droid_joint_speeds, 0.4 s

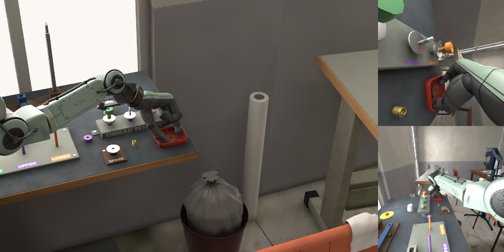R joints 36 13 80 -28 -51 -11, 520 -439 803, -26 -51 -82, 89 -46 0, 26, tips 19 25 149, 20 87 150, 8 53 83, -13 49 75. Torso joints 692. Camera -969 -651 1916, 81 9 -58, 12 -99 1

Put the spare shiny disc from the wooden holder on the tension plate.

[-0.01, -0.02, 0.26, 0.08, -0.22, -0.13, 0.77, 0.000, 0.000, 0.000, 0.000, 0.000, 0.000, 0.000, -0.002, 0.008, 0.000, 0.000, 0.006, 0.000]
